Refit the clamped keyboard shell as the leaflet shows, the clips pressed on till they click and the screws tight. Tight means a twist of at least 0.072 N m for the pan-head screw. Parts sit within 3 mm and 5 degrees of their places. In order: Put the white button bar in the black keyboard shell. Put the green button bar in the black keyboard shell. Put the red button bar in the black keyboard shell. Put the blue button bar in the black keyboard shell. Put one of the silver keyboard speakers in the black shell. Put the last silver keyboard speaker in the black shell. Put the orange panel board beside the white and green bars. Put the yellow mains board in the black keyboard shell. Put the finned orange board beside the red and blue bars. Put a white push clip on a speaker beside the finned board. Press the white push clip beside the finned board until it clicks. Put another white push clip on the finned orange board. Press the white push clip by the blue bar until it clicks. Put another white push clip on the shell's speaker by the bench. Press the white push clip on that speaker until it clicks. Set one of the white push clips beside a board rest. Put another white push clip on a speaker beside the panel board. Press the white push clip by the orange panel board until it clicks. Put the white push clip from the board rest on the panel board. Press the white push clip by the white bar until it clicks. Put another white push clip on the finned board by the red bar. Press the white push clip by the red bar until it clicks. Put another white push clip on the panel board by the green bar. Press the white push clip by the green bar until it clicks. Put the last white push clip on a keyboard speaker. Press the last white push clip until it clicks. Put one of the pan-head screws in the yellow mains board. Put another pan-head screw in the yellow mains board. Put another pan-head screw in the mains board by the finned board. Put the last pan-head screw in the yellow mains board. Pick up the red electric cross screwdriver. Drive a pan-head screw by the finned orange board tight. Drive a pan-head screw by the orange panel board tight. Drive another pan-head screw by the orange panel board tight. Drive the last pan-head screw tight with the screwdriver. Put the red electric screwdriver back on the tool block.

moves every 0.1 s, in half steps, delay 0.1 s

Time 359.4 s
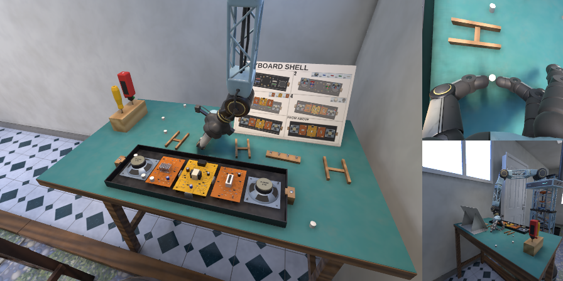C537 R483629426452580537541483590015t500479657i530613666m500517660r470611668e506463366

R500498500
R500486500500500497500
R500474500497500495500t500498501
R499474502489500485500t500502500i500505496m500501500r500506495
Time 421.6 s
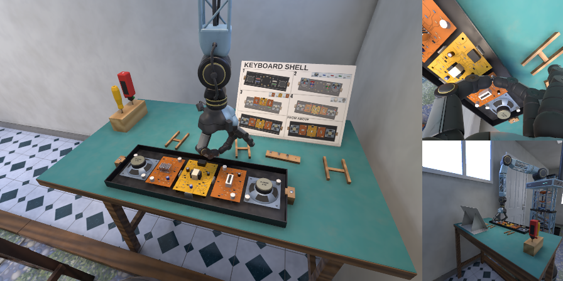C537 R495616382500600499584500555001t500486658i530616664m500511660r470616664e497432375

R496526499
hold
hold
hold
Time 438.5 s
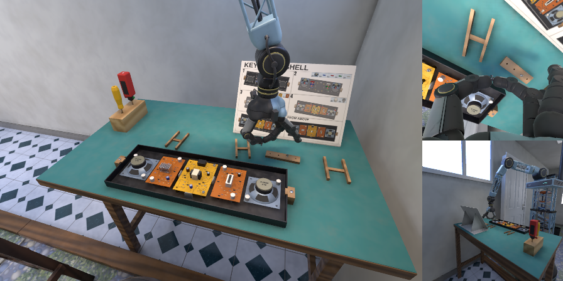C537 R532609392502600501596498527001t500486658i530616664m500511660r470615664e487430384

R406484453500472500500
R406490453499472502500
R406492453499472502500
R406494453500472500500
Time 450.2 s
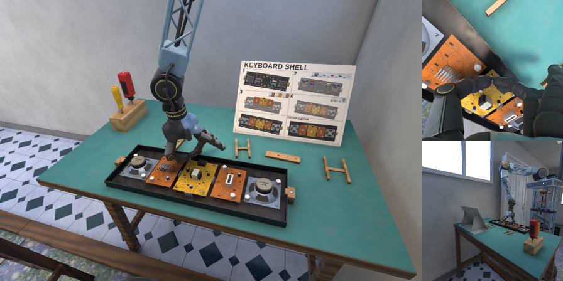C537 R473620388510599505587489547002t500485657i530616664m500510660r470616664e501442372

R500506500
R500508500
R500508500
R500506500
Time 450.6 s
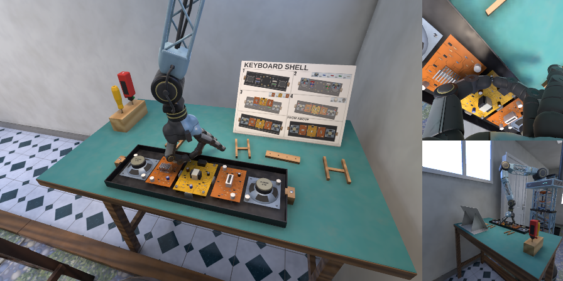C537 R473622388510599505587489547002t500485657i530616664m500510660r470616664e501443373

R500504500
R500502500
hold
hold
Rm500499500
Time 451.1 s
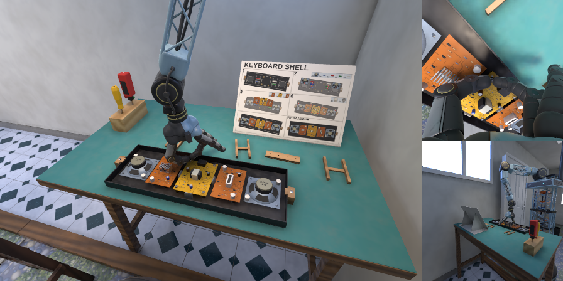C537 R473622388510599505587489547002t500485657i530616664m500510660r470616664e501444373

R500502500t500500501m500499500
Rt500499500m500501500
hold
Rt500498500i500501499m500503500r500501499
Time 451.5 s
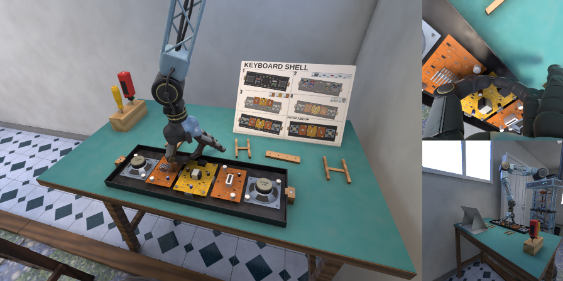C537 R473623388510599505587489547002t500485658i530616664m500510660r470616664e501444373

Rt500496500i500505496m500506500r500505496
Rt500497500i500507495r500507495
Ri500506495r500507495
R500496500i500504497
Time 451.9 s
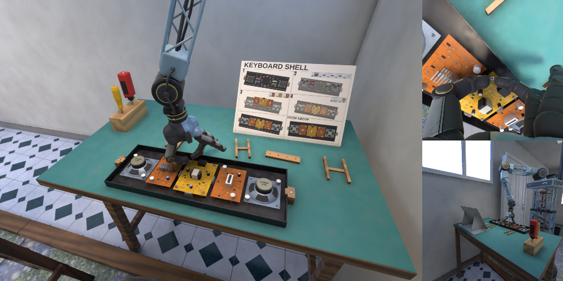C537 R473623388510599505587489547010t500482658i530622660m500516660r470622660e501444373

R500478500i500503497r500502498
R499454502t500498500m500502500
R494426508t500495500i500502498m500505500
R486408514500504500500t500492500m500508500r500501499e472404505
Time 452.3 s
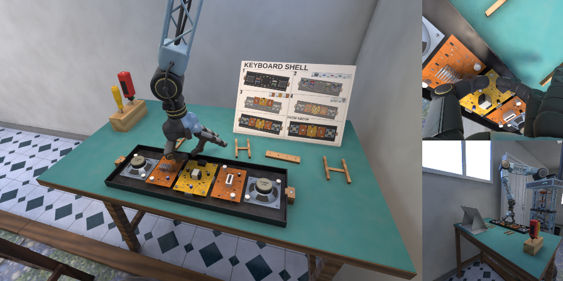C537 R473616388510599505587489547013t500481657i530624657m500517660r470624658e499434373

R477400528499508502500t500489500m500510500e454396514
R469402537497512503500t500488501m500511500
R465406546497516503500t500488502m500512502
R458412551497518503500t500489505m500512506
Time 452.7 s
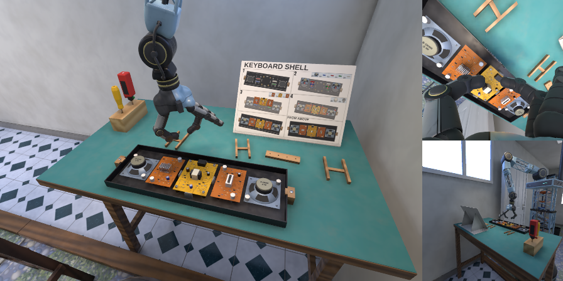C537 R468594394509600504591490541036t500469658i530625657m500529660r470625657e486411377

R455424554500518503500m500508506e402414540
R457436552499518502500e401428538
R457446552497518503500e413444529
R454456558499518504500e457466508
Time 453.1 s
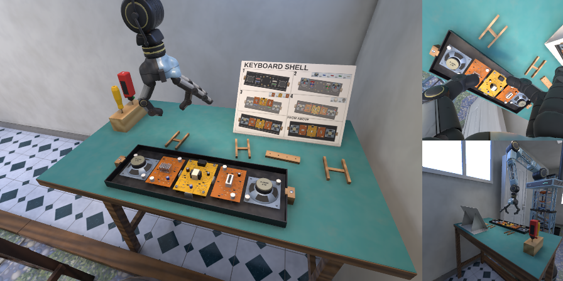C537 R458578406508600503596492528055t500460662i530625657m500539666r470625657e466395384

R453464557500516503500e505488488
R449468564499518502500e517502488
R440472575499520504500
R430480585499522504500
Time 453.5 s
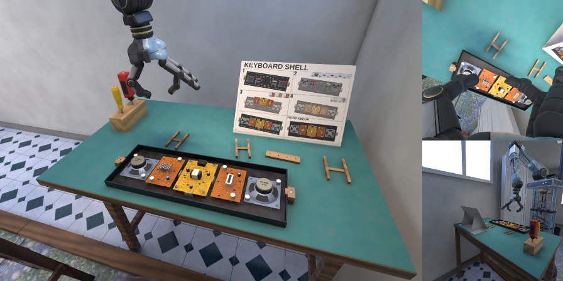C537 R447570419506600501599494514055t500460663i530625657m500539666r470625657e467394383

R429488586500522503500
R431496586500522503500
R433500584502522504500
R431500586502522504500e468532538
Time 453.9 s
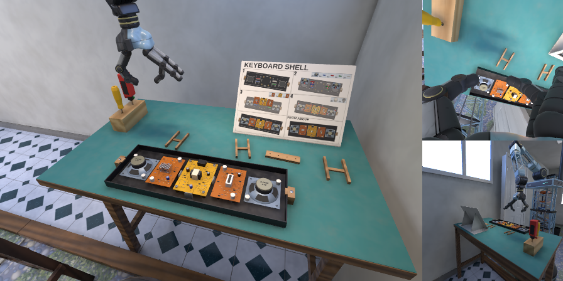C537 R432568438504600500600496498055t500460663i530625657m500539666r470625657e462400390

R429498586502522504500e462532539
R429498586502520504500e462536539
R433500584503518503500
R431498586502516501500
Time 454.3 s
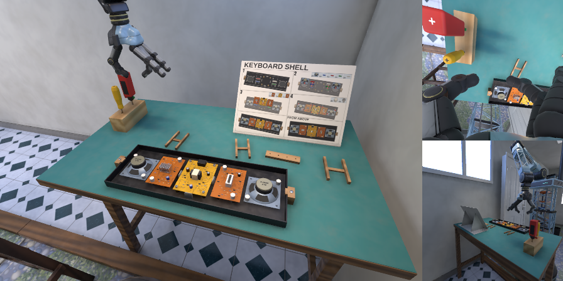C537 R416568457501600499598499481055t500460663i530625657m500539666r470625657e454408399

R430498585502512501500
R434498580502508501500
R440500572e453536531
R457506552
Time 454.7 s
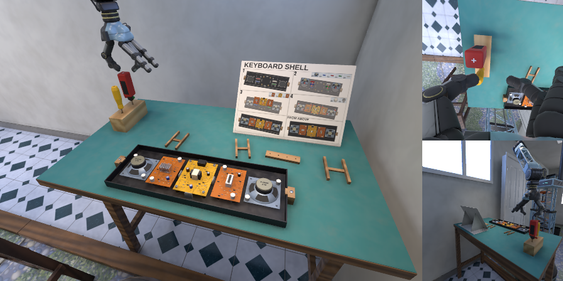C537 R401568475500600499596499473055t500460663i530625657m500539666r470625657e444418407

R472514531
R489512514
hold
hold
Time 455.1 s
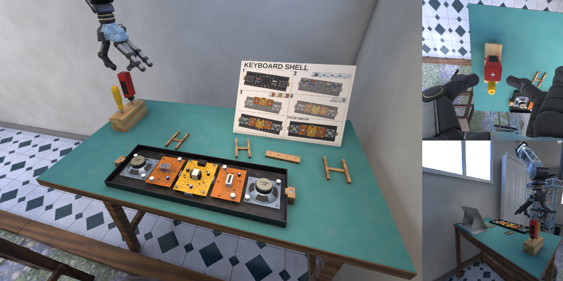C537 R396570481500600499596499473055t500460663i530625657m500539666r470625657e441422409

hold
R501514498503502500500
R501534498
R501552498
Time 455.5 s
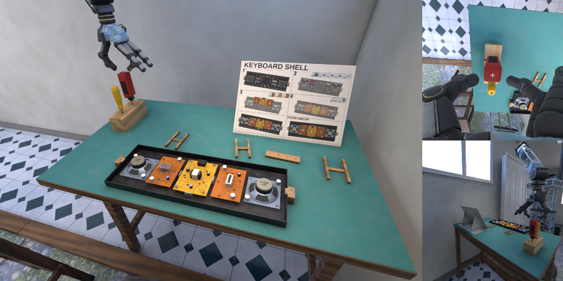C537 R396572481500600501596500473055t500460663i530625657m500539666r470625657e440423410

R501562498
R501564498501502498500
R500560500
R500548500e485534511
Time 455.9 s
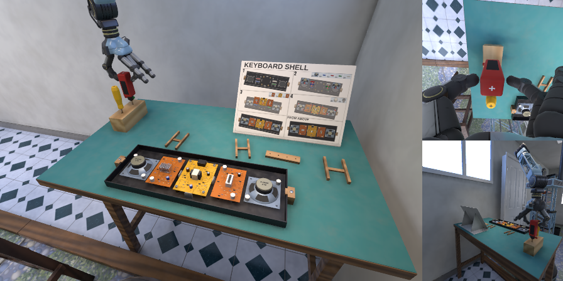C537 R396585481501600501596499472055t500460663i530625657m500539666r470625657e438434413

R501536498t500501498m500498497e488524508
R500518500t500506495m500495494e495512503
Rt500505495e499506502
R500500500t500503497m500496497
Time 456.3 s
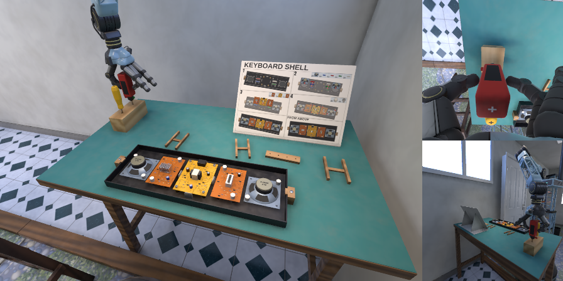C537 R396592481501600501596499472048t500463660i530625657m500535662r470625657e437437414

Rm500496499
Rm500495500
Rt500501501m500495500
Rt500502501m500495500
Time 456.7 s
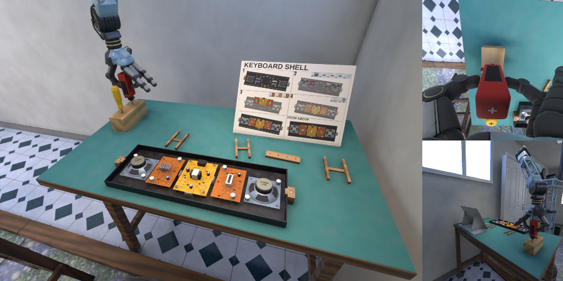C537 R396592481501600501596499472042t500465658i530625657m500530660r470625657e437437414

Rt500503500m500500499
Rm500499499
Rt500508497i500496503m500489495r500496503
Rt500513495i500493506m500479491r500493506
Rt500517493i500493506m500474487r500493506
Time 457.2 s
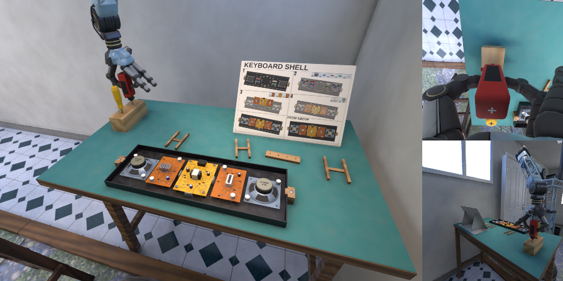C537 R396592481501600501596499472037t500468658i530622659m500528660r470622659e437437414

Ri500492506r500492506
Ri500492506m500475487r500492506
R500496500t500516493i500492506r500492506
Ri500492505r500492505
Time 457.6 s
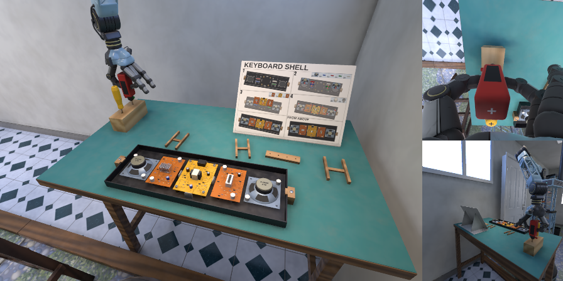C537 R396592481501600501596499472035t500469658i530613666m500527659r470613666e437437414

Ri500492505r500492505
R501496498i500492505r500492505
Ri500492505r500492505
hold
